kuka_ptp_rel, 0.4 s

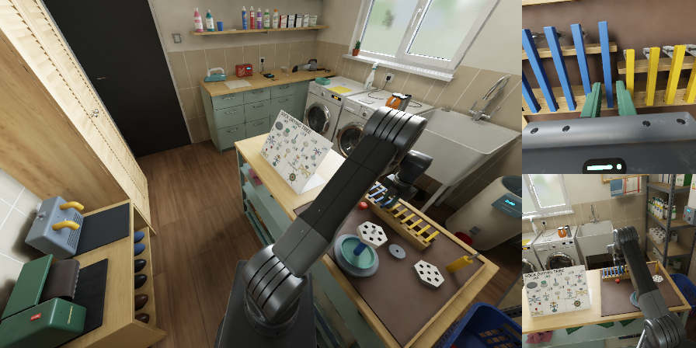R joints 42 61 56 0 63 12, 501 -487 66, 0 0 -100, -81 -59 0, 21. Torso joints 525. Base. Camera -85 8 712, 73 10 -68, 13 -99 0

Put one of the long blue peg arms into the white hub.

PTP_REL {A1 -0.05, A2 0.65, A3 -0.05, A4 0.00, A5 -0.56, A6 0.04}
